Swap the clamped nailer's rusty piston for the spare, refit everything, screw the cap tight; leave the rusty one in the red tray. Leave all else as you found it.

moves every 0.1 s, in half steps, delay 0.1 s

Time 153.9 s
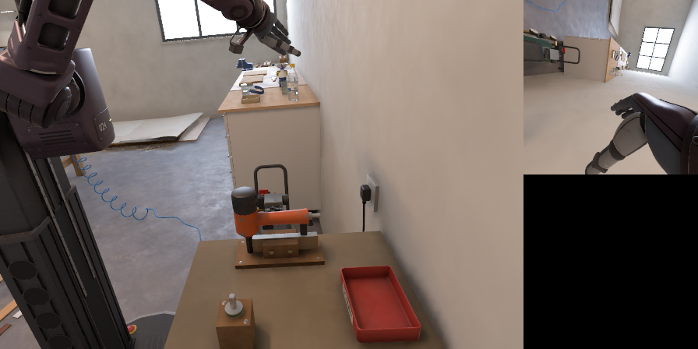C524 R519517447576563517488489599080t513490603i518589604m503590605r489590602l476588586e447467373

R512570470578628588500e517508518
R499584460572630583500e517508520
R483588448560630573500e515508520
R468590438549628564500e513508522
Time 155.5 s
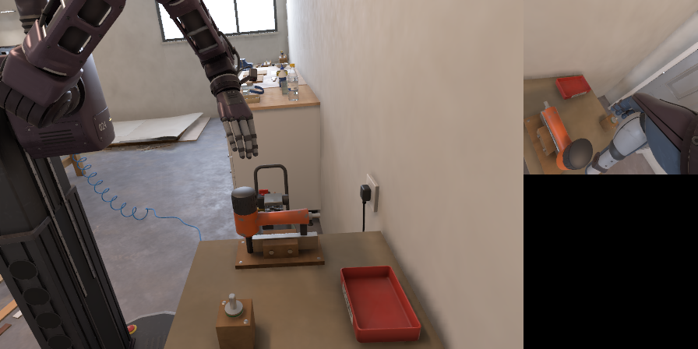C524 R488559408500600501534501406080t513490603i518589604m503590605r489590602l476588586e455472385

R496500501
hold
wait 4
R497498504
hold
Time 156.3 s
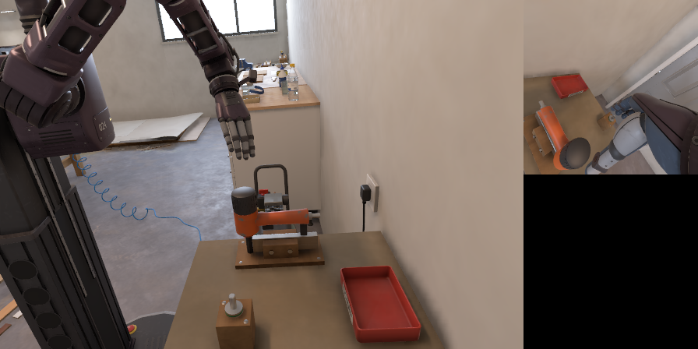C524 R488559408500600500532500405080t513490603i518589604m503590605r489590602l476588586e456472385

hold
hold
R495522505t500505501i500495501m500495500r500495500l500497502e506504515
R491546507e516516526
R489572510i500494501m500495500r500495500l500497502
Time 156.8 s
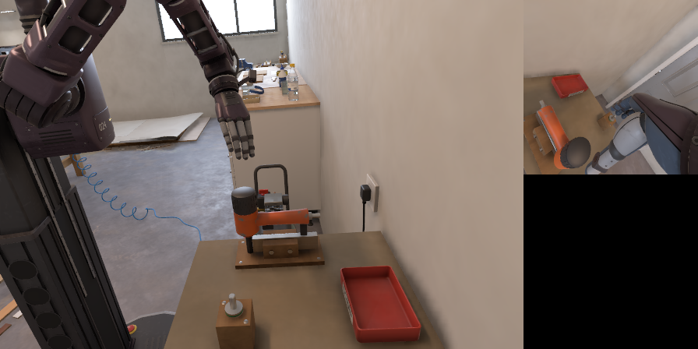C524 R487560408500600500532500405080t513490604i518588605m503589605r490589602l476587586e456472386

R489584511t500505500i500496500m500495500r500495500l500496502
R491588509t500506501m500499500e543564519
R493584507t500519501i500491501m500496500e541570509
R496570503t500506501i500497500m500498500e533562504
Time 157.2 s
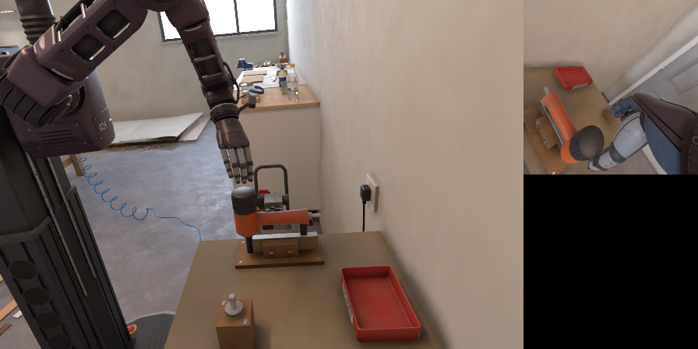C524 R485576409500600500532500405071t513498605i518581605m503583605r490582602l476583589e463481392

R498554500t500497499i500501500e523548503
R498540502e516538502
R496532503t500493499
R496520503
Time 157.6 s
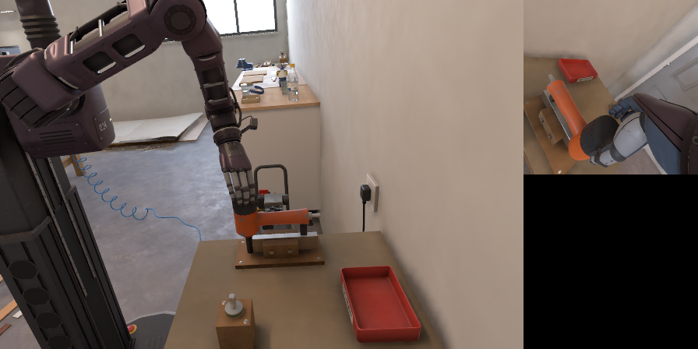C524 R485588410500600500532500405066t513501605i518580606m503581605r490581602l476582589e468492393

hold
R498500502
hold
hold
Rt500505500i500496500m500495500r500495500l500498501
